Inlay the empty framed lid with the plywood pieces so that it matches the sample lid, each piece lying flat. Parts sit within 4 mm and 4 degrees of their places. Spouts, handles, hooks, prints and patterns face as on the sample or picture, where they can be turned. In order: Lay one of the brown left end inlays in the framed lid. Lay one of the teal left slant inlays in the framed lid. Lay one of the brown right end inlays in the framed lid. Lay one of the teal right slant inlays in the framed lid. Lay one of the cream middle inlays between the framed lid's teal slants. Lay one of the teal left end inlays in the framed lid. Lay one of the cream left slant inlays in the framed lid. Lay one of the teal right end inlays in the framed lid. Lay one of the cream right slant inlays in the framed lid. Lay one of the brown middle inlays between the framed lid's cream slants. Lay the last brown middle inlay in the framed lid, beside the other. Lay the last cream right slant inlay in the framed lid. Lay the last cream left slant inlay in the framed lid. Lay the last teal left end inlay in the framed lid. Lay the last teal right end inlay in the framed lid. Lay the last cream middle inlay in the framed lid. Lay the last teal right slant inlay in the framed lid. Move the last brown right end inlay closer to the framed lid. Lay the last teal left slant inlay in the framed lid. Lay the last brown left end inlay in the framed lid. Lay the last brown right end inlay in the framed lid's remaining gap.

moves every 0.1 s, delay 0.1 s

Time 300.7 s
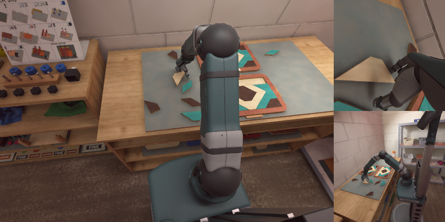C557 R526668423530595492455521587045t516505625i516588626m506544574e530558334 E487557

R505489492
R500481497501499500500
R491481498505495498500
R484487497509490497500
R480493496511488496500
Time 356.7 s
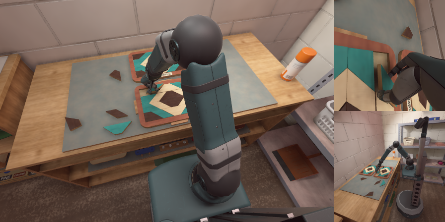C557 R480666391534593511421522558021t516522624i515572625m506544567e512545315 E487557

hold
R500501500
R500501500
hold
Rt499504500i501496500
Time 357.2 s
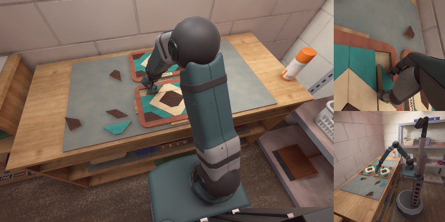C557 R480667391534593511421522558021t516522624i515572625m506544567e512546317 E487557

Rt500501500i500499500
Rt500499500i500501500
Rt500497500i500503500
Rt500495500i500505500
Rt500496500
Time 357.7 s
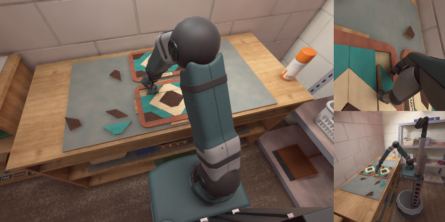C557 R480667391534593511421522558025t516519624i515575626m506544567e512546317 E487557

Rm500500503
Rm500500504
hold
R499500496500499500500i500501500
R498500493501497499500
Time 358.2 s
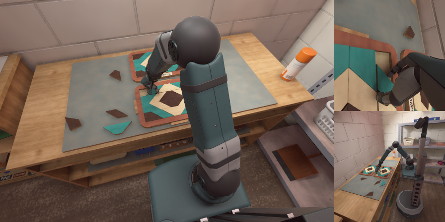C557 R480667390534593511421522557029t516516624i515577626m506544570e512546316 E487557

R500500495
R503501498
R505501499
R505501499
R504501500
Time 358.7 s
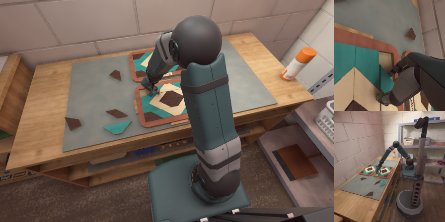C557 R480667389535593513420522556030t516516624i514578626m506544571e512545316 E487557

hold
Ri501499500
R501501500500499500500i501499499
hold
hold
R501500500
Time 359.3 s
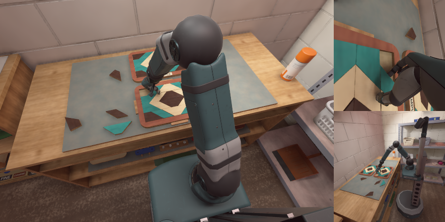C557 R481667388535593513420522556029t516516624i515578625m506544571e512545315 E487557

hold
R500500500t500490500i501511501m500500502
R498499501i500513501m500500503
R497493501i500514500
R498485500i500511500
R492478496501497500500i500502500m500500501
R479478488503492500500i500497500
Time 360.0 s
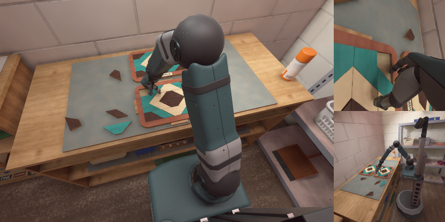C557 R480664388535593513420522555046t516507624i515592625m506544573e513544313 E487557

R467483481504489500500i500495500
R459488477505486501500
R456492475506485501500
R455495474506485501500
R454497474506485502500
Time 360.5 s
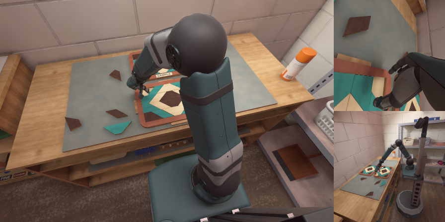C557 R463655379530591528409518539045t516506624i515588625m506544574e510540305 E487557

R454498473506485502500
R455499473506486502500
R455499473506486502500
R454500473506486503500
R454501473506486503500
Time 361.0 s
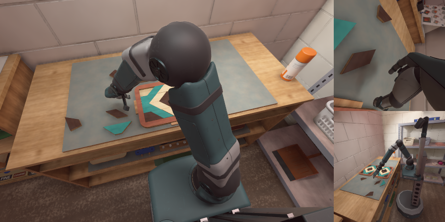C557 R438654367517588545402512514045t516506624i515588625m506544574e503540299 E487557

R455501474506487503500
R455501473505487503500
R455503473506487503500
R455504474506488504500
R455505474505489504500
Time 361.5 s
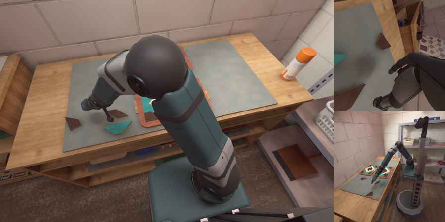C557 R413655354500582557401507490045t516506624i515588625m506544574e493544296 E487557

R456505474505489504500
R457507474506489504500
R457510474506489504500
R465515479504492503500
R479522487502495502500
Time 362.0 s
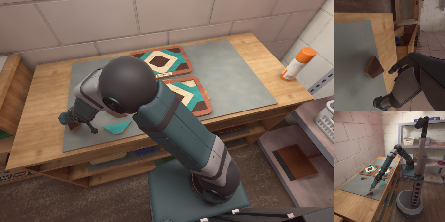C557 R389658341482575564405503470045t516506624i515588625m506544574e480552294 E487557

R491520493
hold
R500501499
hold
hold
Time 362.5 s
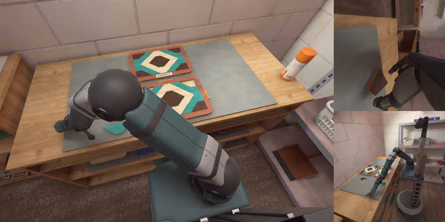C557 R383665338478574564406502466045t516506624i515588625m506544574e475557294 E487557

R501507498
R502514497
R501515498
R500512499
R500507500
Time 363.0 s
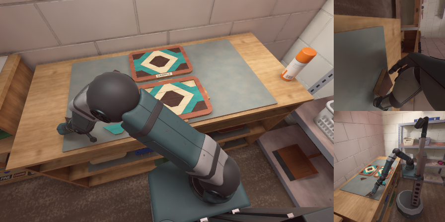C557 R383670337478574564406502466045t516506624i515588625m506544574e473560294 E487557

hold
hold
Rt499505500i500495500
hold
Rt500505500
Rt500504500i501494500
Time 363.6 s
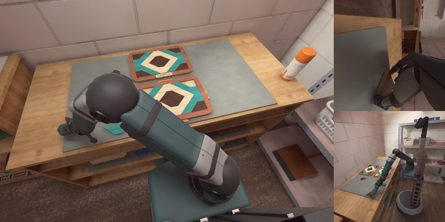C557 R383671337478574564406501466040t515510624i514586625m506544574e472561295 E487557

Rt501504500
Ri501494500
Rt501503500
hold
Rt500507500i501492500m500500497
Rt501510499i502488499
R501501501499501499500m500500497
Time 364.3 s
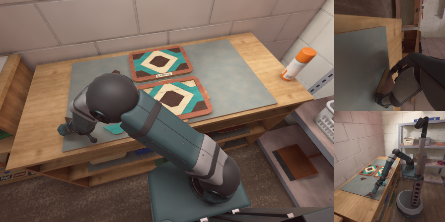C557 R383671337478574564406501466034t515514624i514583625m506544573e472561295 E487557

R500500501493504498500t501509499i502487499m500500497
R499499502488509496500m500500497
R499499503485511495500t501509499i501487499m500500497
R499499504485512496500m500500497
R499500504486513497500
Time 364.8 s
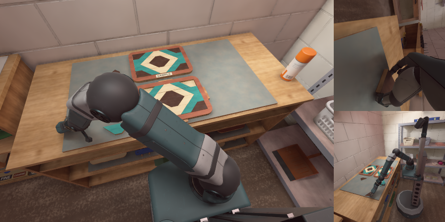C557 R383671337490585552402501478033t515514624i515582625m506544568e472560295 E487557

R499500504487512498500t500510499i501488499m500500497
R500501503492508498500
R501501503497503499500m500500497
hold
hold
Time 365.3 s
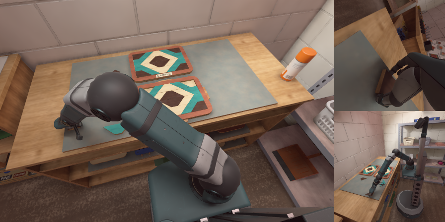C557 R383671337498592539400501492033t514514624i515581625m506544565e472561296 E487557

R500501503494506500500
R500501504489512500500
R500501504488514500500
R500501504488515500500
R501501504488516501500t503511499m500501499
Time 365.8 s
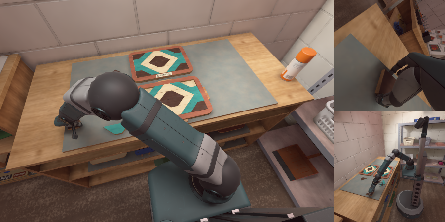C557 R383671337502596528400501506033t514514624i515581625m507544563e472562297 E487557

R501501504488516502500
R501501504489516502500
R501501504489516503500
R502501504490516503500
R502501504490516504500
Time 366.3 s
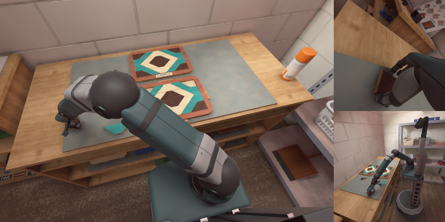C557 R383671337503600504407501537034t515514624i515581625m506545562e472563299 E487557

R502501503490516505500
R502501503490516505500
R502501503491516506500
R503501502491516507500
R503501502491516507500
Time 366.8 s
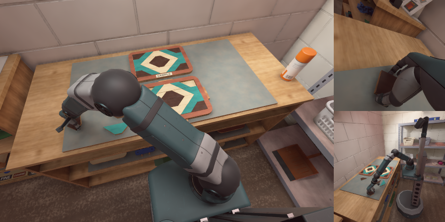C557 R383671338491599487422501563034t516514624i515581625m506545562e473562300 E487557

R503502502491515508500
R503502501492515509500
R503502501492515510500
R503502501492514510500
R503503500492514511500
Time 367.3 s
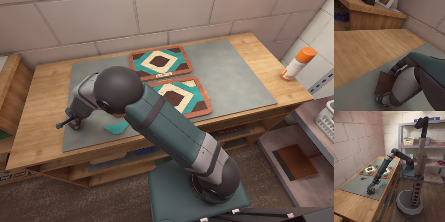C557 R383671338470592477442501581034t515514624i515581625m506545562e474561300 E487557

R503503500492513512500
R504503500493512513500
R504503500493512514500
R503502500494510514500
R502493500496506509500
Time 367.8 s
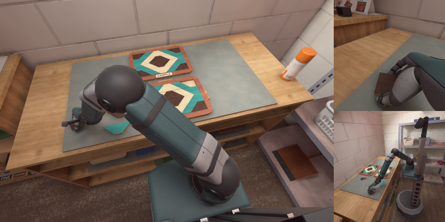C557 R384671338446580475460501592034t515514624i515581625m506545562e475561300 E487557

R501481500
R501467499
R503460501500500500500
R515464509501501498500
R529473518502503496500
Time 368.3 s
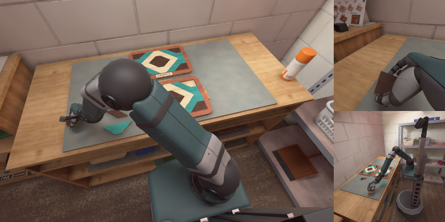C557 R385658338438575476465501594034t517514624i515581625m506545562e480554298 E487557

R538482524502504495500
R542490526502504494500
R543494527502504494500
R544495527502504494500
R544497527501505493500
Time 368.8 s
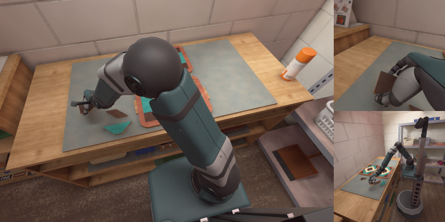C557 R405649351444581483472501596034t517514624i515581625m506545562e494544298 E487557

R544497528501505493500
R544498529501505494500t499511499
R545500529501505494500
R545500529501505494500
R545501529500505493500
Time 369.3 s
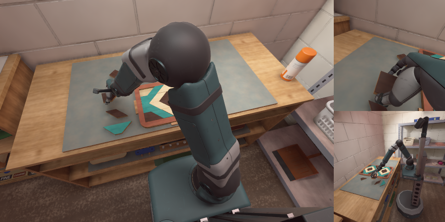C557 R429648365452587490481501598034t516514624i515581625m506545562e504540300 E487557

R545502529500506493500
R545504529500506494500
R545506529500506494500
R544508528499505494500
R540515525499505495500
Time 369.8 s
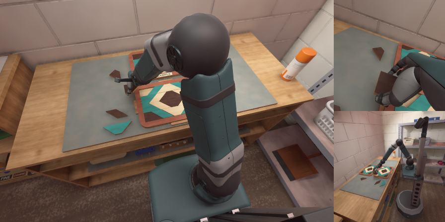C557 R455651382463593494493504600034t516514624i515581625m506545562e512539305 E487557

R533522521499504496500
R520526513
R508526505
R503517501
R501506500500500500500
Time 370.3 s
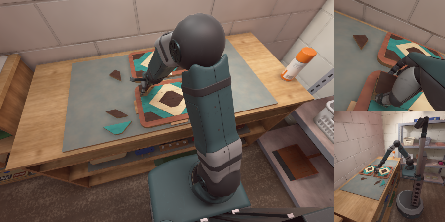C557 R466662389467594494498505600034t516514624i515581625m506545562e512544313 E487557

R501500500
hold
hold
hold
R499502499500499499500
R499505499500498499500
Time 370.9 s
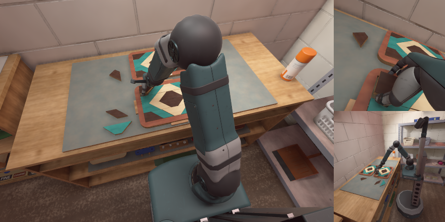C557 R466663389467594494498505600034t516514624i515581625m506545562e512544314 E487557

R499506499
R499505500
R500503500
hold
hold
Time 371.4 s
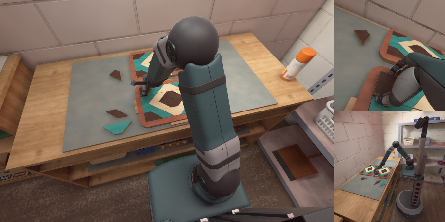C557 R466666389468595494496505600034t516514624i515581625m506545562e511546315 E487557

Rt499508500i501492500
Rt500503500i500497500
Rt500499500i500501500
Rt500497500i500503500
Rt500495500i500505500
hold
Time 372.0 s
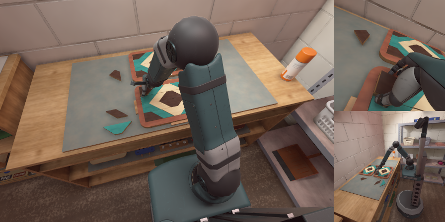C557 R466666389468595494496505600037t516512625i515583625m506545562e511546315 E487557

hold
Ri500502500
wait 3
R500489500t500497500i500504500m500499503
R499478501500499499500m500498507
R495476504501494496500i500501500m500498508
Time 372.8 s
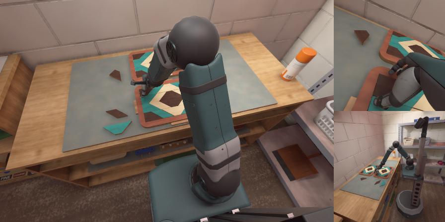C557 R466663389468595494496505600044t516507625i515589625m506544564e512544313 E487557

R489481509503488492500m500499507
R486487512503485490500m500501505
R486492512503485490500t499500500m500501504
R487494511503485490500
R487495511503485490500
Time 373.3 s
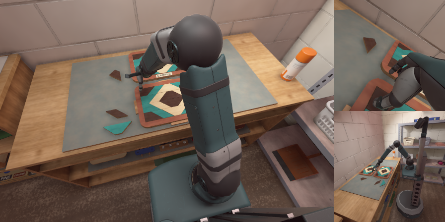C557 R461655393483598493476503597046t516505625i515589625m506543573e511544313 E487557

R486497511503484491500
R486498511503484491500
R487499511503485491500
R487499511503485491500
R487500510503484491500
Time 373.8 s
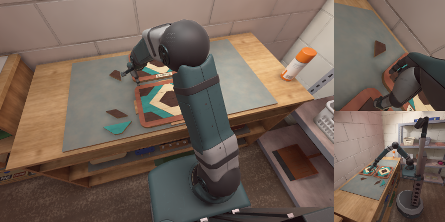C557 R455654399503600496449505586046t515505625i515589625m506544574e507548317 E487557

R486501510504484491500
R486502510504484492500
R487502510503485492500
R488503510503485492500
R487505510503484492500
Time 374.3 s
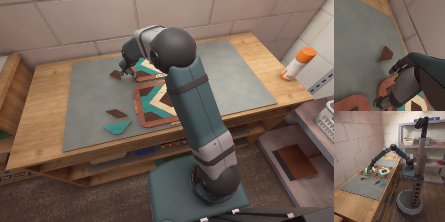C557 R448654406521598507426512566046t515505625i515589625m506544574e501556322 E487557

R487507510503484492500
R488509510503484492500
R490514508503487493500
R492518506502490495500
R496513503
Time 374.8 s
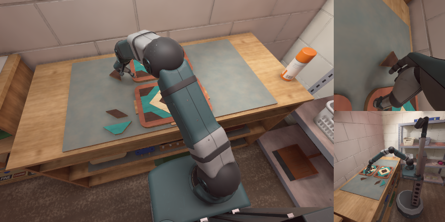C557 R442660412532593519413521544046t515505625i515589625m506544574e495565327 E487557

R499504501501498500500
hold
R500500499500500500500
hold
hold
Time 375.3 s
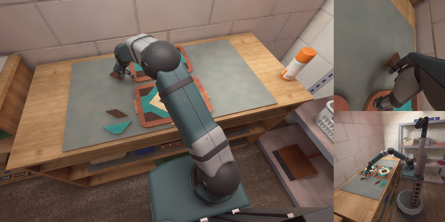C557 R441662412532592521411522541046t515505625i515589625m506544574e495565328 E487557

R499505499
R497512498
R498514499
R498512499500500500500
R495507497499500500500
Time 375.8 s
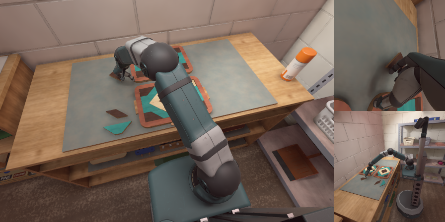C557 R441666412532592521411522541046t515505625i515589625m506544574e494567328 E487557

R490503494
R487500492498500501500
R485500492
R484500493498500501500i501501500
R483500495498501501500
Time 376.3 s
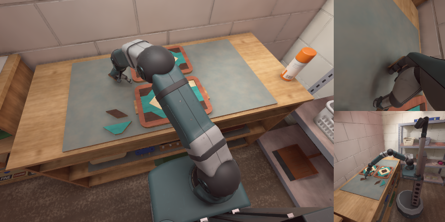C557 R434668408531593518411522541045t515505625i514588625m506544574e490570328 E487557

R483500496498501501500
R482500497
R482500499499500501500
R482500501
R482500502499500500500
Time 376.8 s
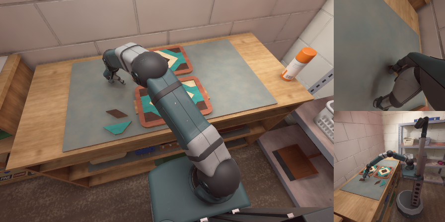C557 R426668407530594515411522541045t515505625i515588625m506544574e487574328 E487557

R482500503499500500500
R483500505499501501500
R485498505
R491489503
R497480503501499500500
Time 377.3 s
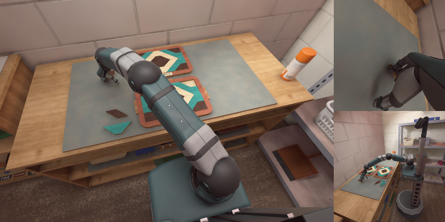C557 R416668409529595513411522541045t515505625i515588625m506544574e482583330 E487557

R499478508506495501500
R498484514511492502500
R497490518514491503500
R497495518515490503500
R498499519515490502500
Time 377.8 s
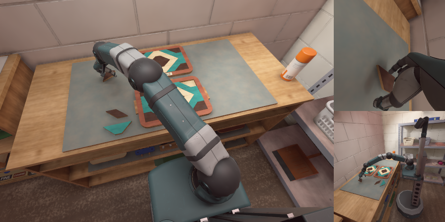C557 R414659415524593529407514534046t515505625i515589625m506544574e484579329 E487557

R498501519515491501500
R497505519515492501500
R497508518516492501500
R497514515514493501500
R498518511510495500500
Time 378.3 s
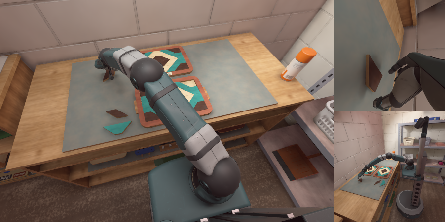C557 R412660426515581557402504520046t515505625i515589625m506544574e485580330 E487557

R499512506506498500500
hold
hold
R500500500500500500500
hold
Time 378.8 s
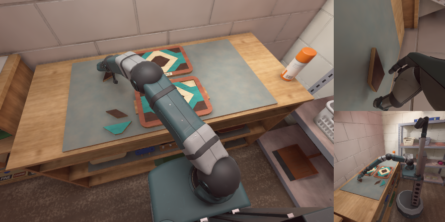C557 R412665430512575566401502516046t515505625i515589625m506544574e484584332 E487557

R498504497500499500500
R494510493501498500500
R492514493502497500500
R495515496
R499511499
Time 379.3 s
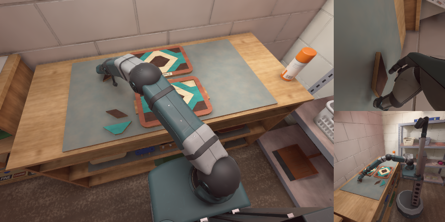C557 R410668428511573567401502514046t515505625i515589625m506544574e483586331 E487557

hold
hold
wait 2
Rt500504500i500495500
Rt500510500
hold
